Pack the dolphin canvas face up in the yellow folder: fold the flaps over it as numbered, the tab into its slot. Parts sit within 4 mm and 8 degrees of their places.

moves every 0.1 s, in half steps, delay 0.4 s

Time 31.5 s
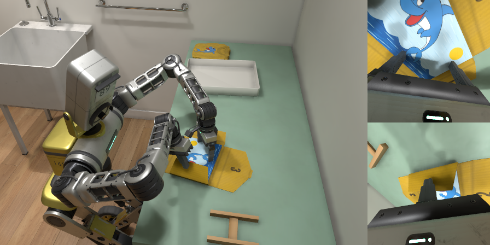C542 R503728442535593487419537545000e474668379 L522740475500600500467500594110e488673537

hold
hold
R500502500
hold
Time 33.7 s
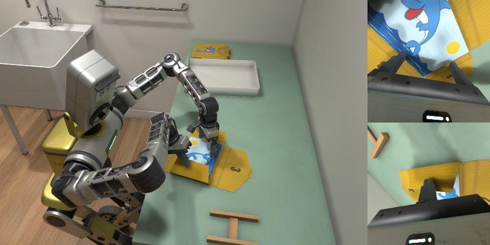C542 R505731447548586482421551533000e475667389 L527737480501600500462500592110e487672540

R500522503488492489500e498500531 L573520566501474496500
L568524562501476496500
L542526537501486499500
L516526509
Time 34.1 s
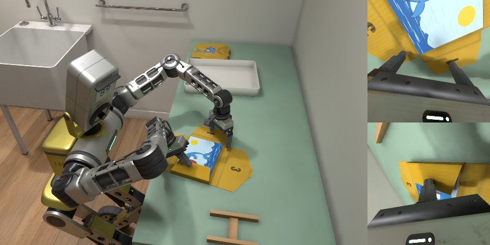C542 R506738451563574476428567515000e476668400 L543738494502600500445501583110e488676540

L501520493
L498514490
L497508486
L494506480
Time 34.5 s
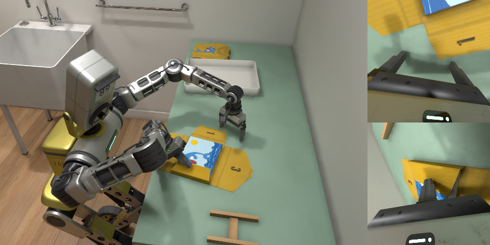C542 R506738451567569474431571511000e475667402 L555743504503600501434502575110e491680539

L494504483
L495502485
L495500487
hold
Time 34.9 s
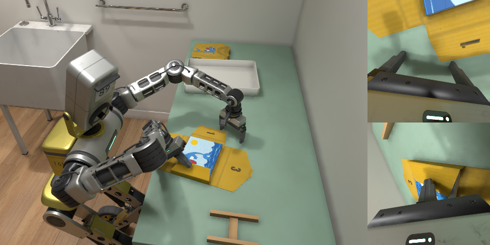C542 R506738451567569474431571511000e475667402 L554745502504600502434501575110e491680538

hold
L498494487501496499500
L500486489510496495500
L500482489521498492500
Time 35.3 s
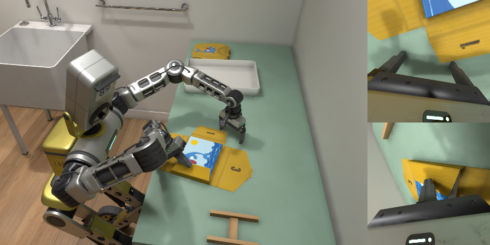C542 R506738451567569474431571511000e475667402 L554745502505600503435501576110e491680538

L498482487529498489500
L497482486534496488500
L497480483531496488500
L495480479521498492500e505488472
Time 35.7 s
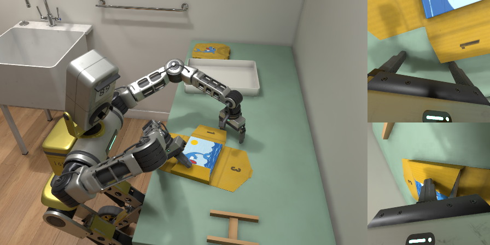C542 R506738451567569474431571511000e475667402 L554742502509599513435496576110e491678536

L494480480
L501494501486498503500
L511510524469496509500
L511532527464496512500
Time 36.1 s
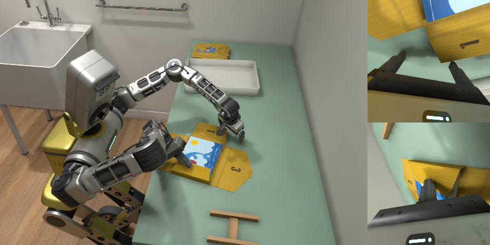C542 R506738451567569474431571511000e475667402 L554738500517592535434484574110e492673528

L506542511465498514500
L500530492469500512500
L495510482473500511500
L494490480483500506500
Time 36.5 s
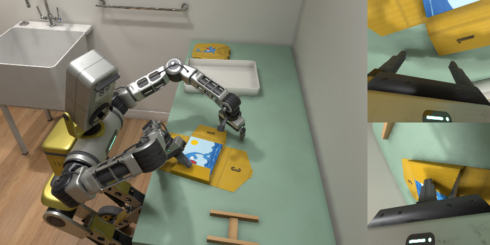C542 R506738451567569474431571511000e475667402 L555739503511597520434493575110e491677535

L494478480493502502500
L488468469497510500500
L480466457496520502500
L476468447496524502500
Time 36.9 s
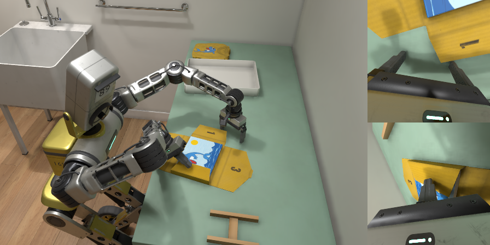C542 R506738451567569474431571511000e475667402 L554742502504600502435501576110e491681538

L473472441496526502500
L466480422499526501500
L462488412499524501500e507480466
L476494441499516501500
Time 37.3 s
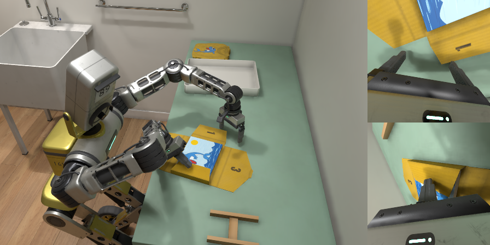C542 R506738451567569474431571511000e475667402 L550735494504600499445503584110e491678537

L492498482
L500502500
hold
L506502508500498500500
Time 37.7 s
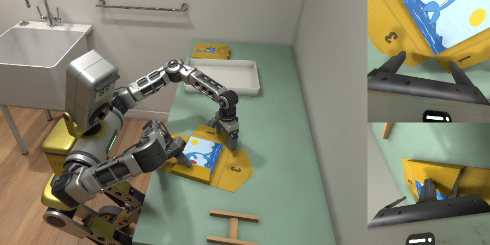C542 R506738451567569475431571512000e475667402 L543732478503600497460504592110e492675532

L523502543503490500500
L539502581504480498500
L546510598504474498500
L544522596503472500500
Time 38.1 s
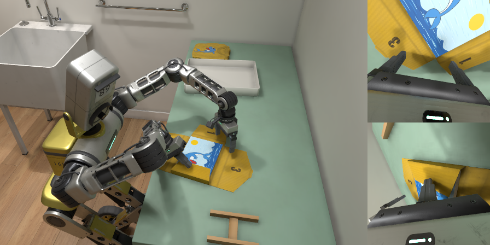C542 R506738451567569474431571511000e475667402 L543732479503600497460504592110e492675532

L536536575500472500500
L526546552500474500500
L515548525501484499500
L504542504
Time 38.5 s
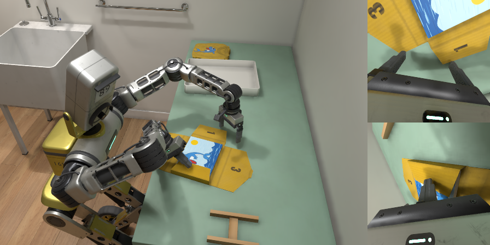C542 R506738451567569474431571511000e475667402 L552734497504600501445502583110e490678537

L497526492500500500500
L495512487
L497504486
L495502485
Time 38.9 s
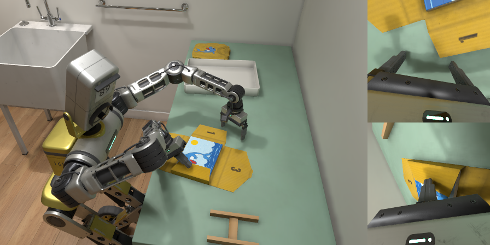C542 R506738451567569474431571511000e475667402 L556743504504600501435502576110e491682539

L498502490
hold
hold
L498494490e498490496
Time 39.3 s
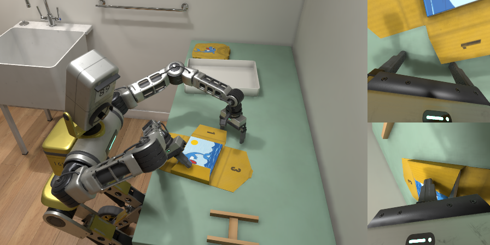C542 R506738451567569474431571511000e475667402 L555744502504600501435502576110e491683539

L498486487
L497480486
L495478482497500500500
L489472471496510502500
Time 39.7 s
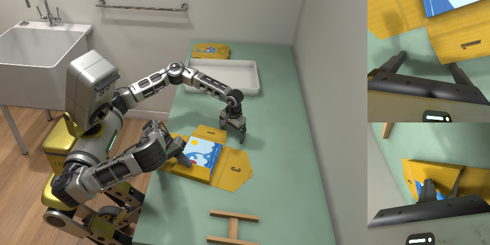C542 R506738451567569474431571511000e475667402 L554744502504600502435501576110e491682538

L482468458496520502500
L476470444493524502500
L469476430493524502500
L463486413494524503500
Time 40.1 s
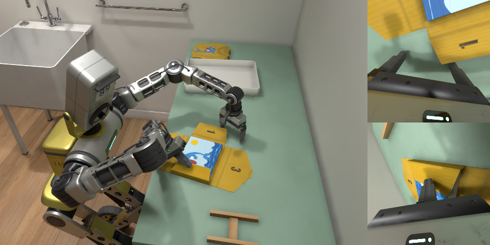C542 R506738451567569474431571511000e475667402 L553738500504600502439501579110e491679538

L460488408496522502500
L474494440497514500500
L492498479
hold
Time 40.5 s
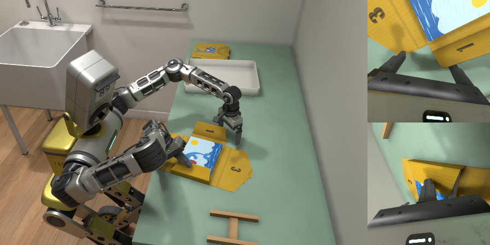C542 R506738451567569474431571511000e475667402 L547733486503600499455503589110e491676534

L501502499
hold
L503510508499506501500e497498506
L506526525499516501500
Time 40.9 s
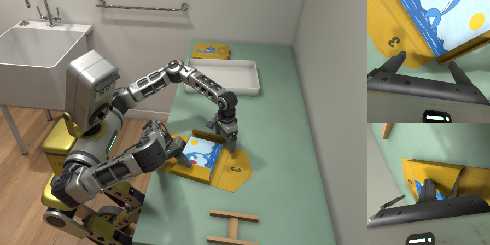C542 R506738451567569475431571511000e475667402 L543732478503600497461504592110e492676532

L505544532499524501500
L499560521496526502500
L496556504497522500500
L496534493
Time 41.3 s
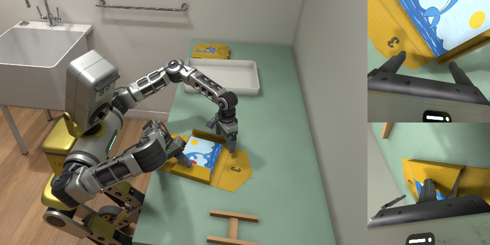C542 R506738451567569475431571511000e475667402 L544734480503600497466504594110e492676533

L497508489500502500500
L498492490
L498486490
L498482487
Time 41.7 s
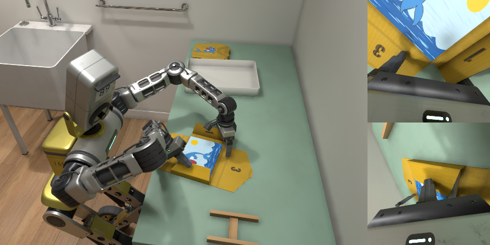C542 R506738451567569475431571511000e475667402 L543744482502600495480505598110e492681536

L495482485
L494486480
L492490476
L491494472
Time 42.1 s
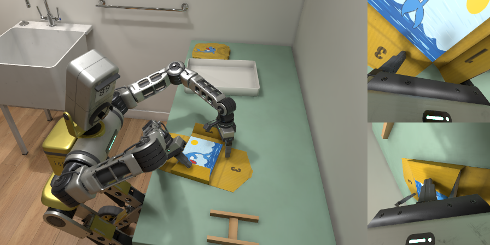C542 R506738451567569474431571511000e475667402 L543742482502600496481505598110e492680536

L497500483
L507504512
L506488522499506501500
L494454503501522501500
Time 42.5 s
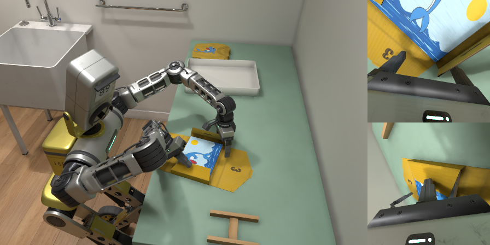C542 R506738451567569475431571511000e475667402 L541739478502600496481504598110e493679534

L478438474503534500500e495470485
L466458449503536500500e501472473
L461490439504536501500e507488469
L463518443504538501500e510498471
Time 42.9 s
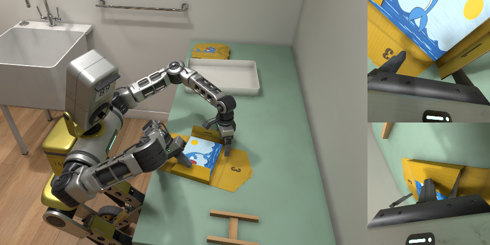C542 R506738451567569475431571511000e475667402 L541735479501600495488505599110e492678535

L466538457503538500500
L472544471503538500500
L478542482503530500500
L490538490500516500500
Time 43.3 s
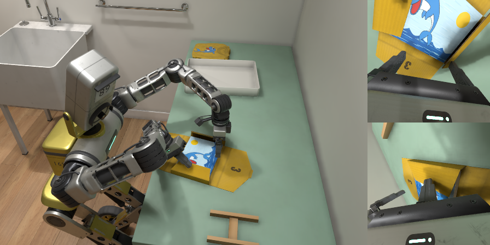C542 R506738451567569475431571511000e475667402 L533731468500600498516502599110e493674529

R493506502506502511500 L498528496
R477482504512508522500
R452468510519512532500 L503512500
R430470519522512532500
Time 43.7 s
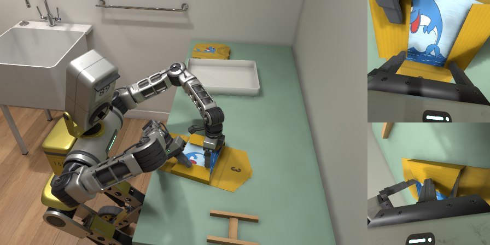C542 R506738451567569475431571511000e475667402 L528739463500600500537500593110e495677527

R412490524519510532500
R405506528518510533500e503508503
R403514533517508535500
R402520537514504535500
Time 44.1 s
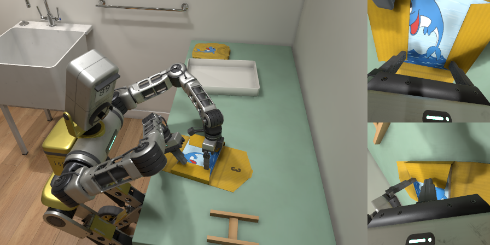C542 R497733454552583480420555524000e475666396 L528740463501600500537500593110e495678527

R405524537514502535500
R406530536514500535500
R416536531512500534500
R434540526509500531500
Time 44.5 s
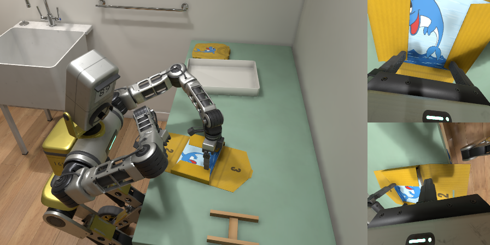C542 R476735461529595489411531534000e477669398 L528740463501600500537500593110e495678527

R461544515508500524500
R489546503
R510538495
R520520494e502504489
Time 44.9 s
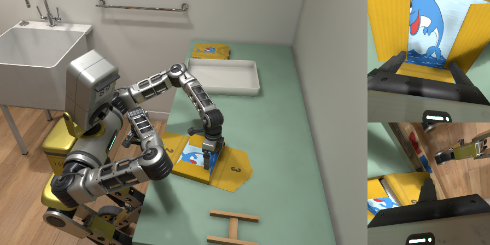C542 R458743468505600498407505536000e480678402 L528740463501600500537500593110e495678527

R518504495
R511500497
R507500498
hold
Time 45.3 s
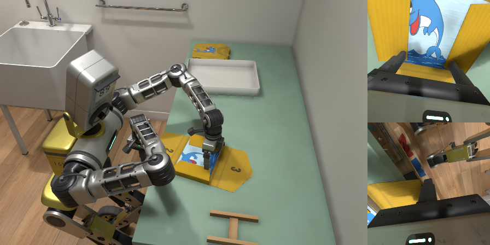C542 R458750468500600500407500536000e482683401 L528740463501600500537500593110e495678527

hold
R507484498 L499512501
R510466498
R514444497
R520424494 L499512501500500503500
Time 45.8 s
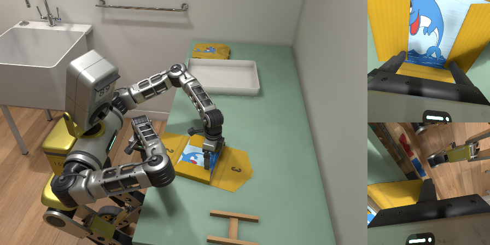C542 R458750468499600500407500536000e482683401 L528740463501600500537500593110e495678527

R535410489
R552408483
R569416477
R583430471500500497500e489478462
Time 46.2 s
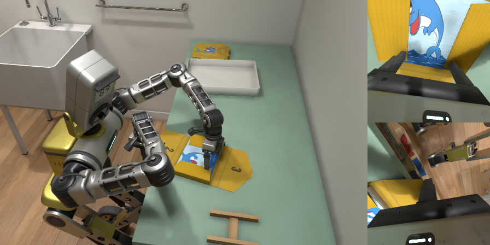C542 R460741467499600500407500536000e480678398 L528740463501600500537500593110e495678527

R592456466495500487500e489480471
R595484466492500476500e491484480
R588516468488500469500
R576536472486500468500
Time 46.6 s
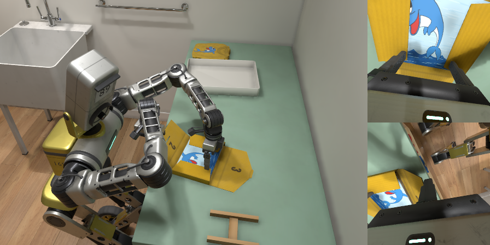C542 R471723463500600500407500536000e478673390 L528740463501600500537500593110e495678527

R562542478488498466500
R550540481488498466500
R542542485488500466500
R535542486486502465500
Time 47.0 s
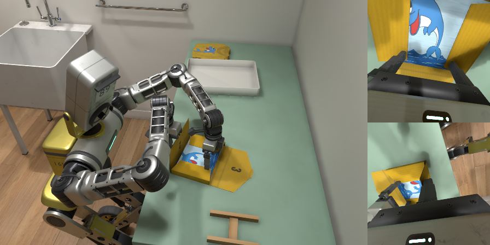C542 R490721455517598493408518536000e477671387 L528740463501600500537500593110e495678527

R527536489486500465500
R518526492488500466500
R506522497489500468500
R499522501489500471500e496490545
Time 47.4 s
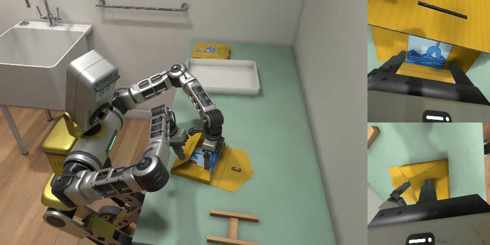C542 R501730452541590484416544532000e477671390 L528740463501600500537500593110e495678527

R494520503494500483500
R494514503
R496510502
R496510502
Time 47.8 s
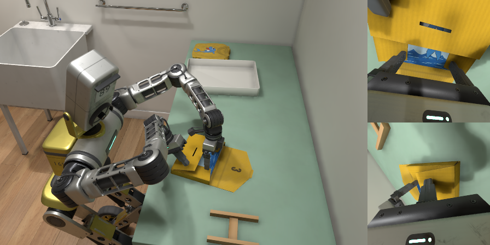C542 R503735450562574476431567527000e477669397 L528740463501600500536499593110e495678527

hold
hold
L507490496499500499500
L519470488497500494500
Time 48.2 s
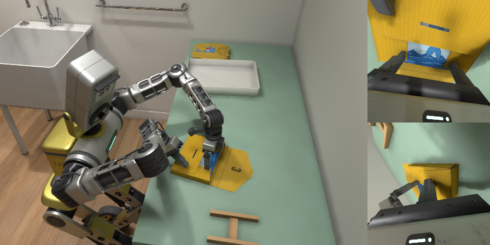C542 R503736450567570475435572525000e477669399 L528740463501600500537500593110e495678527

L547464479495500490500
L571476471495500490500e510494454
L584492466495500490500
L587500466495500490500
L588506468495500490500
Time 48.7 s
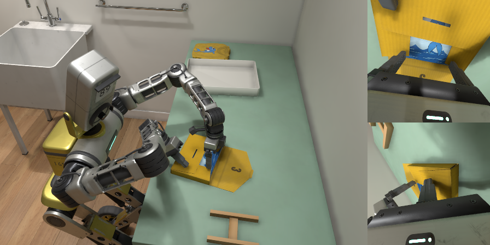C542 R503736451567570474435572525000e477669399 L533735461505600498537500593110e495676524

R496510502 L588508468495498490500
L584514469497498489500
L580522471498500490500
L556534478495500490500
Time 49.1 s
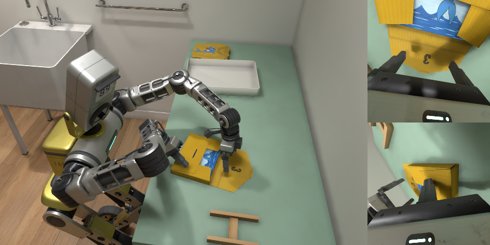C542 R503736451567570474435572525000e477669399 L551734453511599495537500593110e498680510

L528544488495500490500
R496510502499500504500 L511538500497500492500
L501526501
L493512504
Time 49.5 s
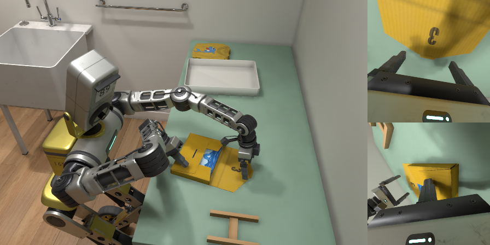C542 R503736451567570475435572526000e477669399 L567739447517598493536501593110e499688494

L486504506
hold
L494502503
hold
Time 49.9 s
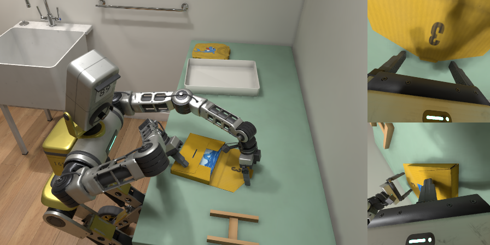C542 R503736451567569474435572525000e477669400 L567744447522597491537500593110e500689497

hold
L496494502
L496484502502500504500
L493468502503500506500
L490456502503500508500
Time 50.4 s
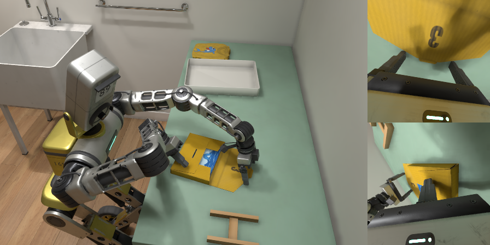C542 R503736451567570474435572525000e477669400 L566744447522597491536500593110e500689500

L486450503506500514500
L480448506506500520500
L472446509506500520500
L464444512508500518500
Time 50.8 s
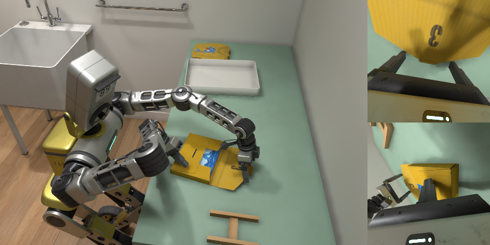C542 R503736451567570474435572525000e477669400 L566738448519598493536500593110e499686497

L457446517506500517500
L452454516505500513500
L469472512502500507500
hold
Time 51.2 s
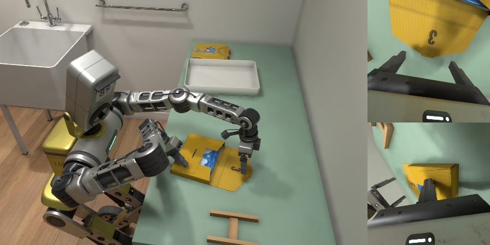C542 R503736451567570474435572525000e477669400 L560726450506600498535500593110e497682490

hold
hold
hold
hold
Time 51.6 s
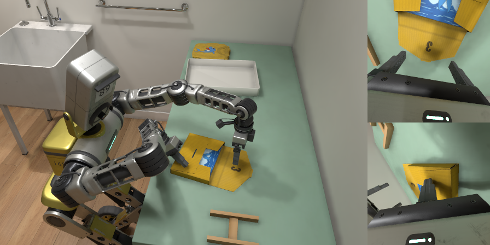C542 R503736451567570474435572525000e477669400 L554720452500600500536500593110e497678495

L517502494500500497500
L532504489500500494500
R499512501 L539500485497502492500
L531502491497500492500
L514506497500498497500
